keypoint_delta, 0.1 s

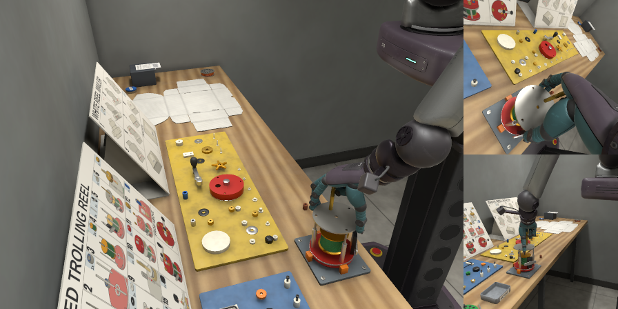R 199 495 559, 1 100 1, -69 0 73, 88, tips 15 -4 124, 24 100 125, 7 100 126, -10 43 56, -22 42 51. Base. Camera 614, -1 53 85, 100 3 0

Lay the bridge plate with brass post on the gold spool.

R500503500490499510510499489t501514501i500493501m500493500r500499500l501499501 B500500500
